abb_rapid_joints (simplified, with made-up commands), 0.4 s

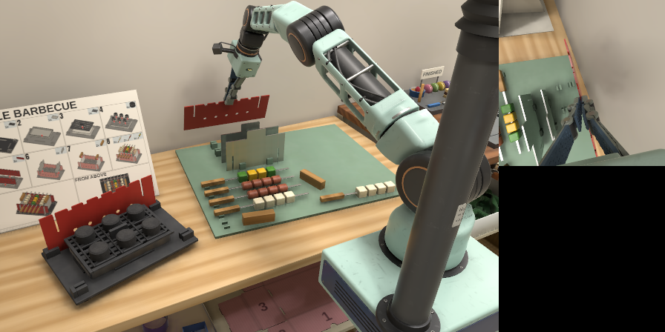R joints -10 62 -27 46 39 57 77, 811 34 1033, 38 14 -91, 92 -8 37, 3. Torso joints 419. Base. Camera -366 534 1575, 76 -37 -53, -43 -90 1
MoveAbsJ [-9.9,61.6,-27.5,45.6,38.6,56.8,77.5], v10, fine, tool0;
g_MoveTo 2.8;
Set_torso [418.7];
Set_base [0.0,0.0,0.0];

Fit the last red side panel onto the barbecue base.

MoveAbsJ [-13.8,52.7,-28.8,49.3,35.3,62.8,79.7], v300, fine, tool0;
g_MoveTo 0.0;
Set_base [0.0,-0.2,0.0];
